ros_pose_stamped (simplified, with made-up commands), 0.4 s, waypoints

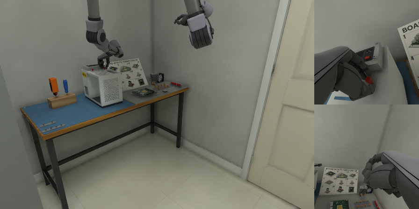R 418 -141 1331, 13 60 -79, 75 46 47, 0, tips 33 78 95, 26 110 121, 5 40 64, -11 38 58, -27 36 55. L 420 469 1024, 9 14 -99, -3 -99 -15, 19, tips 15 -30 124, 22 -64 125, 5 -64 125, -11 -40 66, -27 -37 60. Base. Camera -925 -478 1353, 87 31 -38, 34 -94 1
right_pose: {position: {x: 0.4182, y: -0.1408, z: 1.3308}, orientation: {x: -0.415, y: -0.851, z: -0.313, w: 0.077}}
right_gripper: {position: 0.0000}
right_thumb: {thumb_x: 0.0326, thumb_y: 0.0782, thumb_z: 0.0948}
right_index: {index_x: 0.0264, index_y: 0.1099, index_z: 0.1212}
right_middle: {middle_x: 0.0050, middle_y: 0.0401, middle_z: 0.0638}
right_ring: {ring_x: -0.0113, ring_y: 0.0378, ring_z: 0.0584}
right_little: {little_x: -0.0268, little_y: 0.0361, little_z: 0.0547}
left_pose: {position: {x: 0.4202, y: 0.4691, z: 1.0239}, orientation: {x: -0.996, y: 0.019, z: -0.045, w: 0.073}}
left_gripper: {position: 0.0192}
left_thumb: {thumb_x: 0.0149, thumb_y: -0.0296, thumb_z: 0.1243}
left_index: {index_x: 0.0220, index_y: -0.0639, index_z: 0.1254}
left_middle: {middle_x: 0.0050, middle_y: -0.0636, middle_z: 0.1253}
left_ring: {ring_x: -0.0113, ring_y: -0.0399, ring_z: 0.0656}
left_little: {little_x: -0.0270, little_y: -0.0375, little_z: 0.0595}
base: {forward: 0.0000, left: 0.0000, turn_left: 0.000}

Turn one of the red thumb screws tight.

right_pose: {position: {x: 0.4184, y: -0.1407, z: 1.3310}, orientation: {x: -0.414, y: -0.851, z: -0.313, w: 0.077}}
right_thumb: {thumb_x: 0.0328, thumb_y: 0.0782, thumb_z: 0.0948}
right_index: {index_x: 0.0260, index_y: 0.1100, index_z: 0.1211}
right_middle: {middle_x: 0.0050, middle_y: 0.0402, middle_z: 0.0640}
right_ring: {ring_x: -0.0111, ring_y: 0.0379, ring_z: 0.0583}
right_little: {little_x: -0.0266, little_y: 0.0354, little_z: 0.0553}
left_pose: {position: {x: 0.4209, y: 0.4696, z: 1.0249}, orientation: {x: -0.897, y: -0.433, z: -0.073, w: 0.049}}
left_gripper: {position: 0.0194}
left_thumb: {thumb_x: 0.0148, thumb_y: -0.0298, thumb_z: 0.1243}
left_index: {index_x: 0.0224, index_y: -0.0639, index_z: 0.1254}
left_middle: {middle_x: 0.0050, middle_y: -0.0646, middle_z: 0.1245}
left_ring: {ring_x: -0.0115, ring_y: -0.0400, ring_z: 0.0652}
left_little: {little_x: -0.0273, little_y: -0.0374, little_z: 0.0596}
